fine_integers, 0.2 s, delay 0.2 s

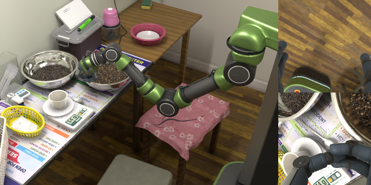R 256 -900 860, 7 -47 -88, -70 61 -38, 0, tips 0 24 124, 12 15 118, -12 16 118. L 718 221 561, 3 -1 -100, 45 -89 2, 126, tips 0 75 145, 12 -74 147, -12 -74 147. Camera 1275 26 1881, -67 -40 -63, -52 85 1
25560,-90048,85981,11298,-27084,7196,0,0,2422,12383,1151,1544,11834,-1152,1552,11838,71787,22108,56094,30398,7257,482,12610,0,7519,14542,1151,-7410,14652,-1151,-7410,14652

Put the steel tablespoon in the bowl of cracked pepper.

28260,-90389,79413,10143,-27726,8094,90,0,-176,14284,1151,1716,11232,-1152,1674,11286,71792,22118,56092,30381,7254,492,12610,0,7519,14542,1151,-7410,14652,-1152,-7410,14652
